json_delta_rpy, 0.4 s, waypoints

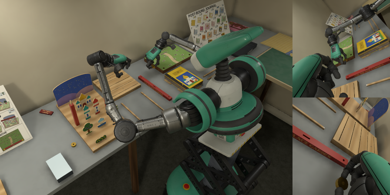R 623 -36 57, 1 0 -100, 8 100 0, 10, tips 18 29 106, 18 63 108, 6 45 62, -10 42 56, -22 42 51. L 481 287 262, 6 -26 -96, -23 94 -26, 17, tips 17 -24 106, 17 -69 108, 7 -43 74, -10 -40 66, -21 -39 59. Base. Camera -327 832 992, 56 -47 -68, -65 -76 0

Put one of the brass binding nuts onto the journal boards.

{"right": {"position": {"x": -45.5, "y": -13.0, "z": 22.1}, "rotation": {"roll": 0.0, "pitch": 0.4, "yaw": 28.2}, "grip": 0.00, "thumb": {"thumb_x": -0.3, "thumb_y": 4.6, "thumb_z": -2.0}, "index": {"index_x": 1.5, "index_y": -7.7, "index_z": -3.0}, "middle": {"middle_x": 0.0, "middle_y": 0.0, "middle_z": -0.1}, "ring": {"ring_x": -0.5, "ring_y": -0.5, "ring_z": 0.7}, "little": {"little_x": 0.4, "little_y": 0.0, "little_z": -0.1}}, "left": {"position": {"x": -0.1, "y": 0.0, "z": -0.2}, "thumb": {"thumb_x": 0.0, "thumb_y": 0.0, "thumb_z": 0.5}, "index": {"index_x": 0.2, "index_y": -0.3, "index_z": 0.3}, "middle": {"middle_x": 0.0, "middle_y": -0.3, "middle_z": -0.7}, "ring": {"ring_x": 0.0, "ring_y": 0.0, "ring_z": 0.2}, "little": {"little_x": -0.5, "little_y": 0.0, "little_z": -0.7}}}
